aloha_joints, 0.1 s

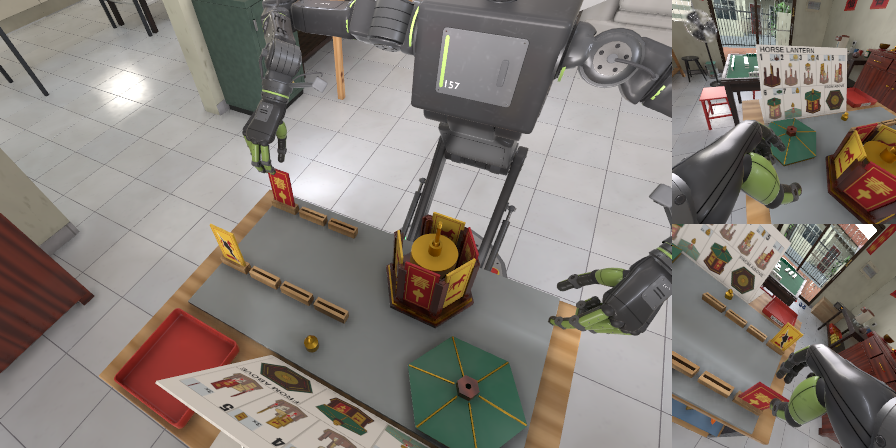R joints 128 96 -126 135 61 -64 46, 388 -346 160, 6 1 -100, 100 0 6, 29, tips 15 25 124, 24 69 125, 7 69 125, -10 40 66, -21 39 59. L joints 26 76 -26 111 95 -46 35, 469 275 164, 0 -65 -76, -100 0 1, 34, tips 15 -13 124, 15 -80 125, 6 -44 74, -10 -40 66, -21 -39 60. Torso joints 408. Base. Camera 876 152 732, -52 -37 -76, -50 86 -8
[0.462, 1.326, -0.445, 1.935, 1.651, -0.797, 0.609, 0.35, 0.015, -0.013, 0.124, 0.015, -0.080, 0.125, 0.006, -0.044, 0.074, -0.010, -0.040, 0.066, -0.021, -0.039, 0.060, 2.239, 1.668, -2.194, 2.355, 1.071, -1.111, 0.809, 0.31, 0.015, 0.025, 0.124, 0.024, 0.069, 0.125, 0.007, 0.069, 0.125, -0.010, 0.040, 0.066, -0.021, 0.039, 0.059, 0.408, 0.000, 0.000, 0.000]

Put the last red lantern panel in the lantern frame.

[0.462, 1.326, -0.445, 1.935, 1.651, -0.797, 0.609, 0.35, 0.015, -0.013, 0.124, 0.016, -0.080, 0.125, 0.006, -0.044, 0.075, -0.010, -0.040, 0.066, -0.021, -0.039, 0.060, 2.237, 1.666, -2.196, 2.357, 1.067, -1.110, 0.815, 0.31, 0.015, 0.024, 0.124, 0.023, 0.070, 0.125, 0.007, 0.069, 0.125, -0.010, 0.040, 0.066, -0.021, 0.039, 0.059, 0.408, 0.000, 0.000, 0.000]
